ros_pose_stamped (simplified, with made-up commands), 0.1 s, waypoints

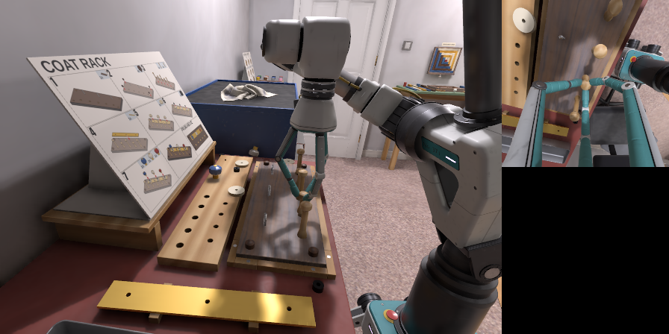R 435 18 76, 0 0 -100, -95 31 0, 15, tips 0 -14 198, 13 8 199, -12 7 199. Base. Camera 551 505 362, 0 -91 -42, -100 -1 3
pose: {position: {x: 0.4346, y: 0.0180, z: 0.0762}, orientation: {x: -0.589, y: 0.808, z: 0.000, w: 0.001}}
gripper: {position: 0.0151}
thumb: {thumb_x: 0.0000, thumb_y: -0.0136, thumb_z: 0.1982}
index: {index_x: 0.0126, index_y: 0.0078, index_z: 0.1985}
middle: {middle_x: -0.0115, middle_y: 0.0070, middle_z: 0.1988}
base: {forward: 0.0000, left: 0.0000, turn_left: 0.000}

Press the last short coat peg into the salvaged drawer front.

pose: {position: {x: 0.4352, y: 0.0184, z: 0.0693}, orientation: {x: -0.587, y: 0.810, z: 0.000, w: 0.001}}
gripper: {position: 0.0264}
thumb: {thumb_x: 0.0000, thumb_y: 0.0113, thumb_z: 0.1883}
index: {index_x: -0.0202, index_y: -0.0112, index_z: 0.1817}
middle: {middle_x: 0.0214, middle_y: -0.0120, middle_z: 0.1819}
base: {forward: 0.0003, left: -0.0001, turn_left: 0.000}
